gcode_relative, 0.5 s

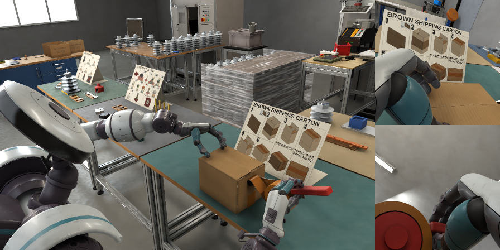R 794 -287 180, 100 -3 0, 0 9 100, 16, tips 15 39 152, 33 72 153, 10 80 155. L 802 103 184, 7 -77 -64, -99 1 -12, 70, tips 22 -12 153, 30 -103 155, 6 -103 154. Base. Camera 26 -706 796, 57 72 -41, 77 -64 -5

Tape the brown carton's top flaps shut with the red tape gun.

T1 G91 G1 X-0.1 Y-0.1 Z18.9 A-2.0 B0.0 C-0.1 S1.4
T2 G91 G1 X0.0 Y0.0 Z0.0 A0.0 B0.0 C0.0 S72.4
